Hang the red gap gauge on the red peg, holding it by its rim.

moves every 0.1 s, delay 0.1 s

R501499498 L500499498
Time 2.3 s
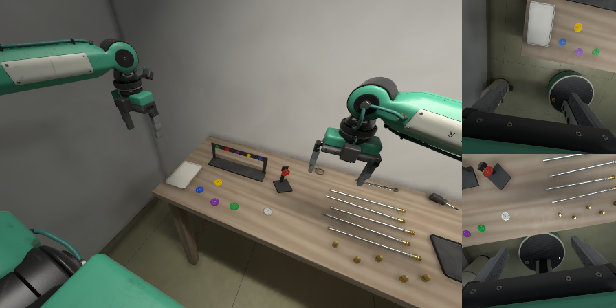C538 R571591338501600499590499457110e633545270 L431576377500600501590500457110e367524309

hold
L499499498500499500500
L497500498501498500500
R500499499 L494501498501497500500
L492503497500496499500e497503497
L491504496500495499500e495505495
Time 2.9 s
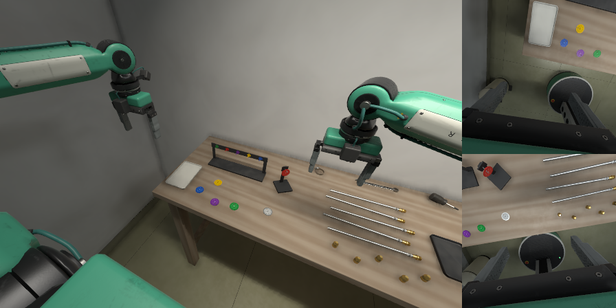C538 R571590338501600499590499457110e633545270 L429577376500600501592500461110e366526308

L490506496501494499500e493508494
L489507495501493499500e492511494
L489509495500492498500e492513494
L489511495500491498500e492515494
L491513495500491498500e492518495
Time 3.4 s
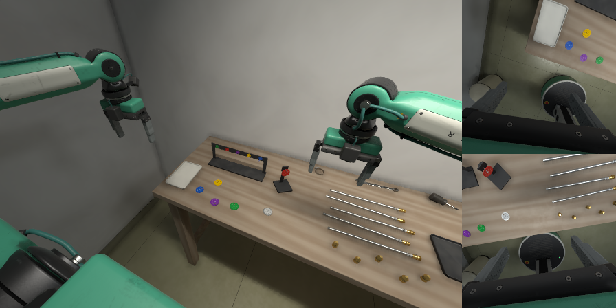C538 R571590339501600499590499457110e633545270 L423582375504600502596497473110e361532304

L494514494500491498500e493520497
L497516494500491498500
L500518495500492497500e495525500
L504519495499492497500e496528502
L508518495499493497500e498528504
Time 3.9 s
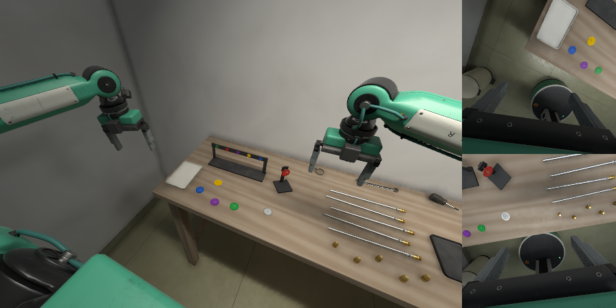C538 R571591339501600499590499457110e633545270 L422591373509600503599492490110e356545301

L513518496500494497500e499532507
L518517497500494497500e503533512
L523516497500495497500e507532516
Re499502501 L527515498500496498500e509532518
L530511499501497498500e512527521
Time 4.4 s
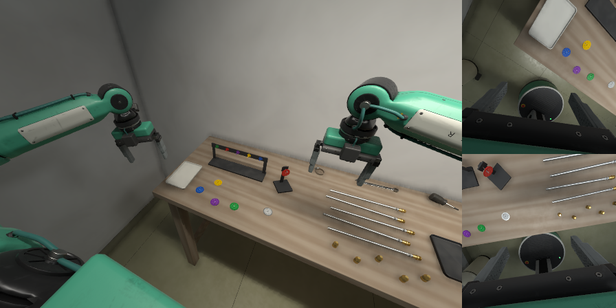C538 R571590339501600499590499457110e633545270 L431602372514599503599486501110e357559305

L534507499502498498500e514524521
L535506498502499499500e516520523
L536504499502499499500e519515525
L536500499503500500500e518512524
L536498498504500500500e521507525
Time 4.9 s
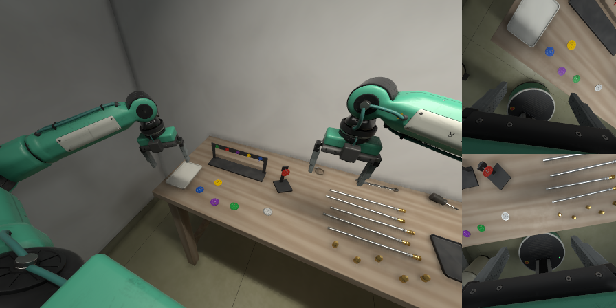C538 R571591338501600499590499457110e633545270 L450606373516598507599484504110e365570316

L534496498504500500500e520505523
L533494497504501501500e522501524
L531493497505501501500e521498522
L528492497505501501500e520495520
L525492497505501501500e519494518
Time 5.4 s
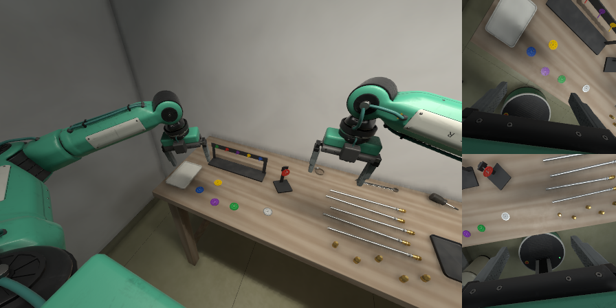C538 R571591338501600499590499457110e633545270 L468604372514598515599485502110e375572329

L523492497505500502500e517493517
L520492497505500502500e516492515
L517492497504501501500e514493512
L514493497504501501500e512494510
L511494497503500501500e509494508
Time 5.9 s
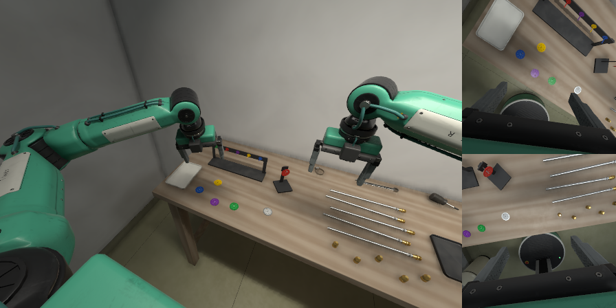C538 R571590338501600499590499457110e633545270 L479600371512597523599488500110e384567337

L509495497502500501500e508495507
L506496498502500500500e505496504
L503497499
hold
hold
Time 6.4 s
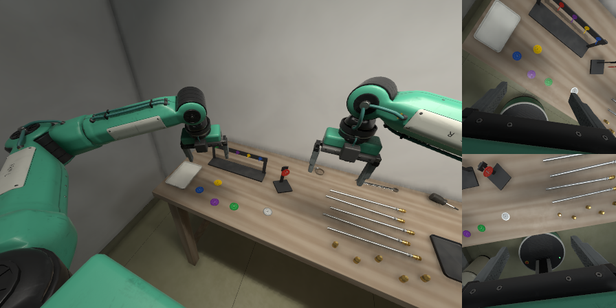C538 R571591338501600499590499457110e633545270 L482598371511596526599489500110e387565339

hold
hold
L501499498
L501498497
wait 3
R507500493 L506500499
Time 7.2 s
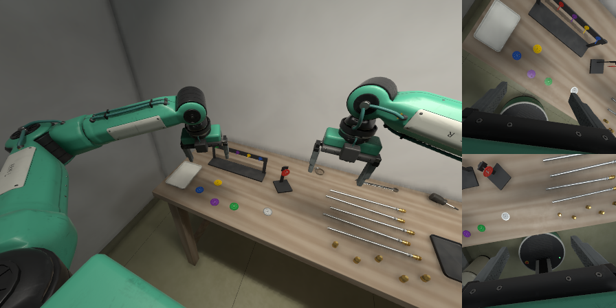C538 R571591338501600499590499457110e633545270 L482598370511596526599489499110e387565339

R513500488 L513502501501500501500
R518499484 L524505502501499501500
R521499482 L534507504501498501500
R521500482 L541509507502498502500
R520500483 L545511508503498502500
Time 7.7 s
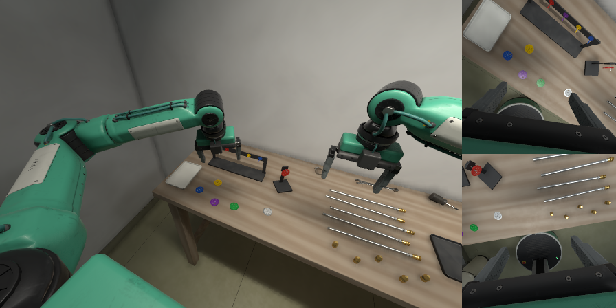C538 R579591332501600499590499457110e638546263 L494601373509596527600490501110e397566346

R518499484 L547512508503497502500
R514498487 L547512508503497502490e550504517
R508499492 L546512508504497502500e552501514
L546513509504496502489
L546514510503496502500
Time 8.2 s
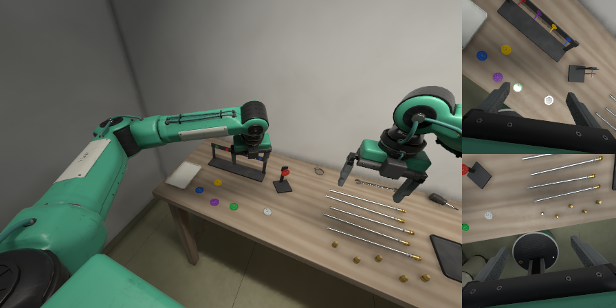C538 R586591326500600499590499457110e644547255 L520608378503594533600495507090e423569356

L545514510503497502490
L545515510504497502500
L545516510504497502489
L544518511503497502500e552503496
Re500499500 L541519512503497501490
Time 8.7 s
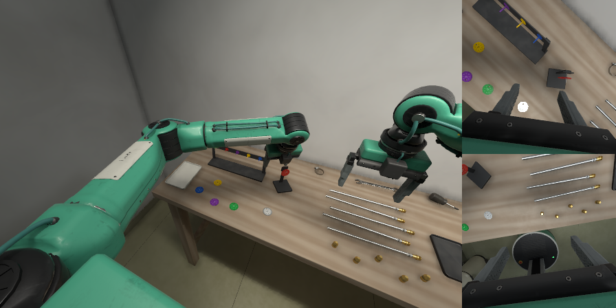C538 R586591326501600499590499457110e644547254 L545617384496593537599499513068e452572357

L535519512503498500500
L527520511502499500500
L515517509
L505512507501500500500
L500506504
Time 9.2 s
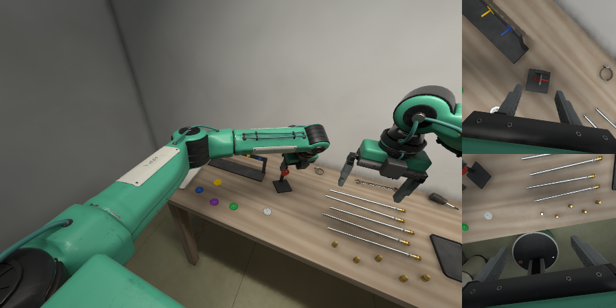C538 R586591326500600499590499457110e643547254 L560628390493591540599501516058e471575353

hold
hold
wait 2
R499498499
R498498499 L497499500
hold
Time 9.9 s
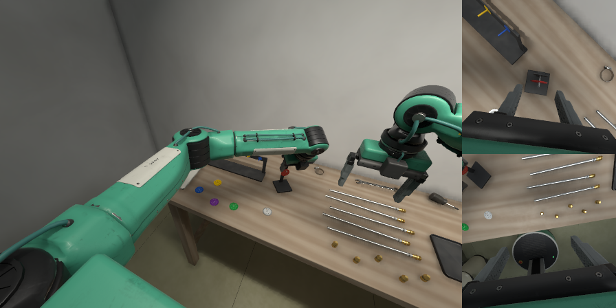C538 R586590325500600499590499457110e644547254 L560629390493591540599500516058e472576353

hold
R499499499
hold
L499501500
L499504502500499500500
L499510505
L498517508
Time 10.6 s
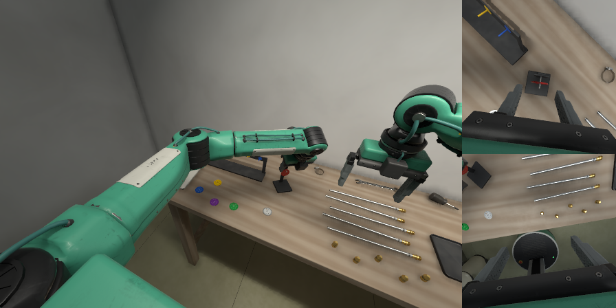C538 R586590325500600499590499457110e644547254 L560630391493591540599501517058e472577353

L497520509500499499500
L498518507
L498513505
L498510503
L498506502
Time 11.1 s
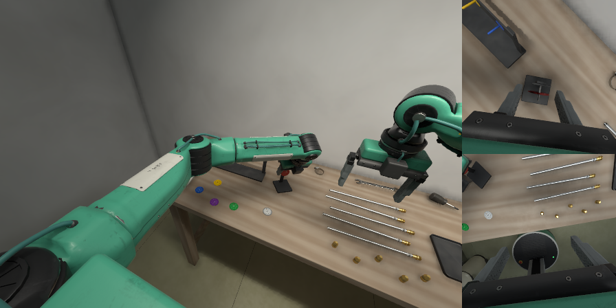C538 R586590325500600499590499457110e644547254 L560639396493591540598500518058e473582352

hold
hold
L499499499500500500460
L499499499500500500460
L500499499500500500460
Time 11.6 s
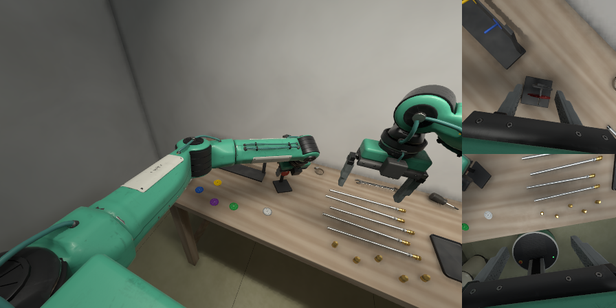C538 R586590325500600499590499457110e644547254 L559641396493591540598500518052e473582352

L499499499500500500490
L499499499500500500490
L499499500500500500490
hold
hold
hold
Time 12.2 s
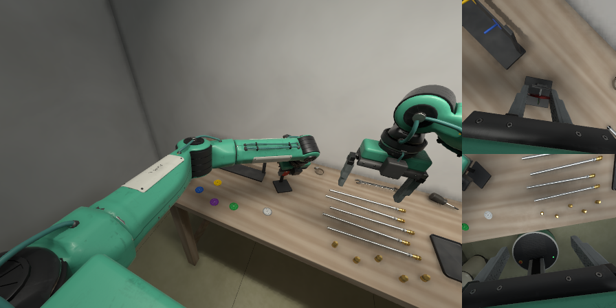C538 R586590325500600499590499457110e644547254 L559641396492591540598500518037e473582352

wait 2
L500498495
L500497492
L500497490
L500497489e501497500
L501495487
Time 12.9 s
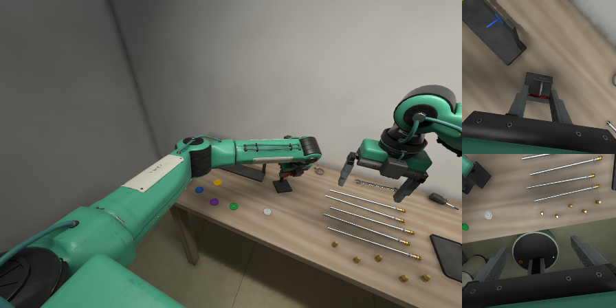C538 R586590325500600499590499457110e644547254 L560641393493591540598500518037e473583352

L499491485500501500500
L491481484499504500500
L481472488499506500500
L467476500498507500500
L457486512498509500500e455492509
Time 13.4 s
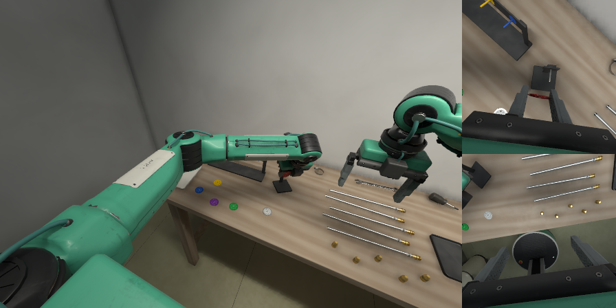C538 R586591325500600499590499457110e643547254 L555632386496592540599500511037e466579354

L453494520498510500500e452493507
L452499524498511500500e452498503
L454502525498512500500e454499500
L455504525498513500500e458499498
L456505525498512500500e461500496
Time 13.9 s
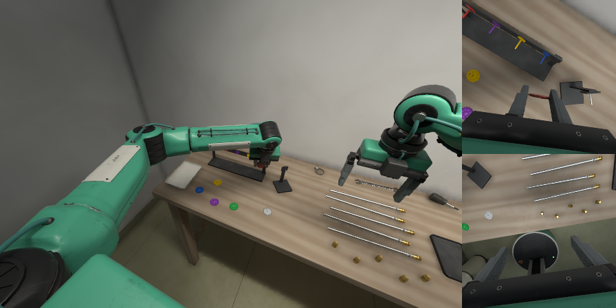C538 R586590325500600499590499457110e644546254 L530630399503593537599500490037e440576357

L457506526498512500500e463501494
L457507527499512500500e468500494
L458508528499511500500
L459509528499510500500
L461511527499509500500
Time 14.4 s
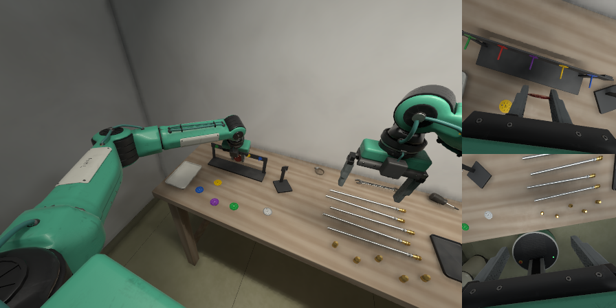C538 R586590325500600499590499457110e644547254 L506635414511594532595500468037e419576354

L466511525499507500500
L474509521500505500500
L482507515500503501500
L489505509
L495501504
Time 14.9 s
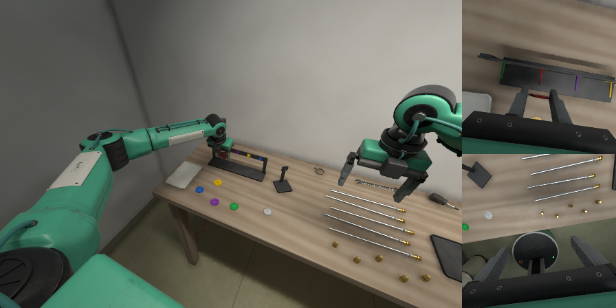C538 R586590325501600499590499457110e644547254 L492641426514595529591500458037e412578351

hold
hold
L500498499500501500500
hold
hold
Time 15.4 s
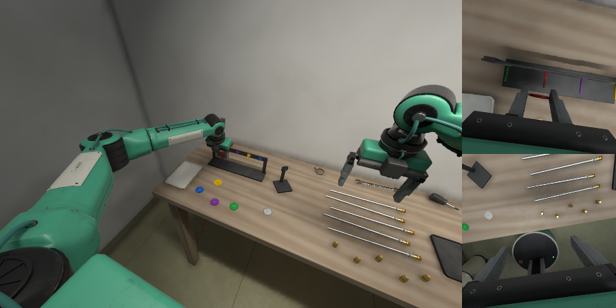C538 R586590325501600499590499457110e644547254 L491641427514595529590500457037e412578351

L501499498
hold
L501498499
L502498500500499500500
L503497501
L504497502e509497504
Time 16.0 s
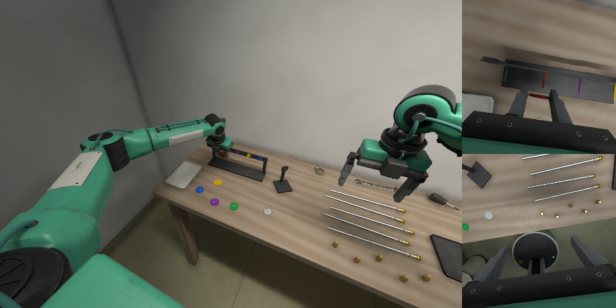C538 R586590325501600499590499457110e644547254 L491641427514595529591500458037e413578351

L503498502500499500500
L503499502
L502499503
L502499503
L502499503
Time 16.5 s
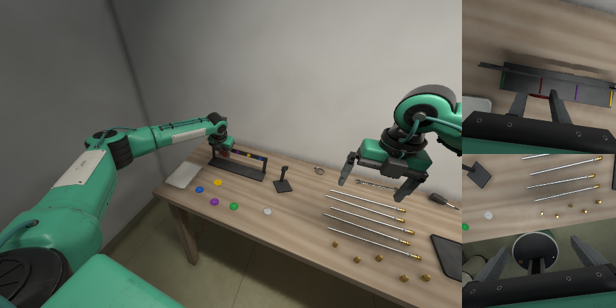C538 R586590325501600499590499457110e644546254 L493640429513595529591500459037e415577352

L502499503
L502499503
L502500503
L502500503
L502499503
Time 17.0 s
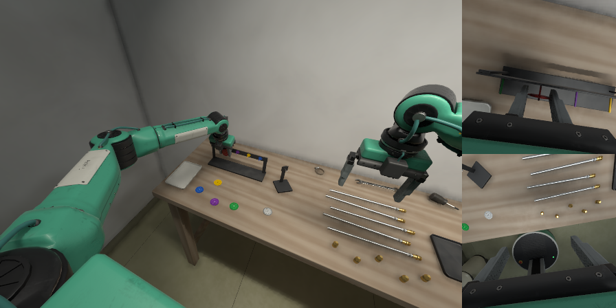C538 R586590325501600499590499457110e644546254 L494641431513595529591500459037e418578353

hold
L501499500
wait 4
L501498498
hold
L500499499
L501498498
hold
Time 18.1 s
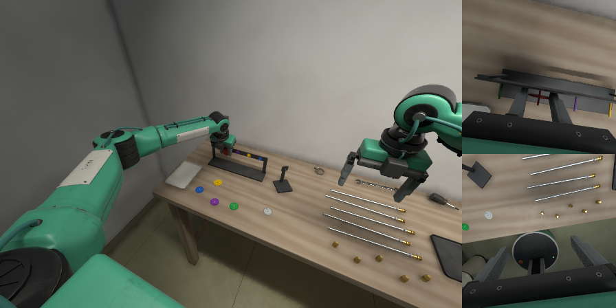C538 R586590325501600499590499457110e644546254 L495641433513595529591500459037e419578353

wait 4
L501499498500500500517
hold
hold
hold
L499498499
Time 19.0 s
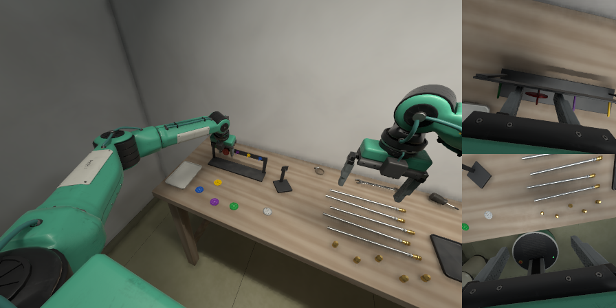C538 R586590325501600499590499457110e644546254 L495641432513595529591500459054e419578353

L498494497
L497489493
L495481488
L494474484
L491468479
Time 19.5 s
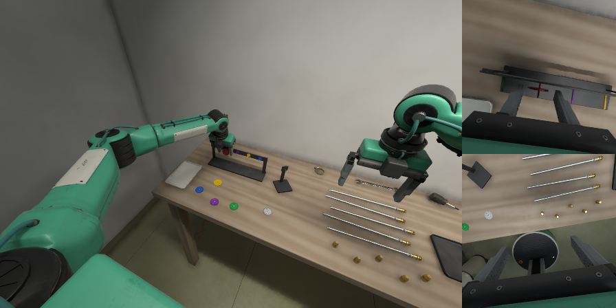C538 R586590325501600499590499457110e644546254 L494637430513595529591500459054e416576352

L490466476
L490468477
L491473480
L494481485e491490497
L496487490
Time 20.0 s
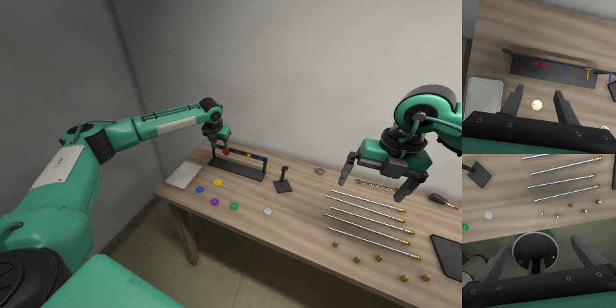C538 R586590325501600499590499457110e644546254 L488620419513595530591500459054e404570349

L499494494
hold
L500499499
hold
hold
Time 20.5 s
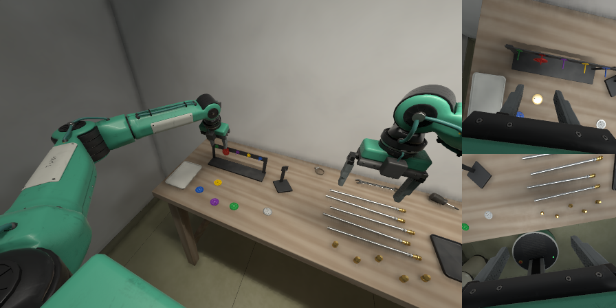C538 R586590326501600499590499457110e644546254 L487617416513595529591500459054e402568348

hold
hold
hold
hold
hold
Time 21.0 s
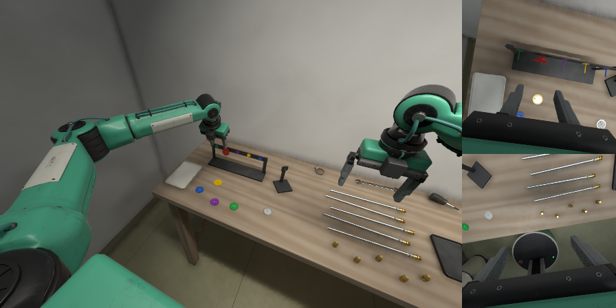C538 R586590326501600499590499457110e644546254 L487617416513595529591500459054e402568348

done
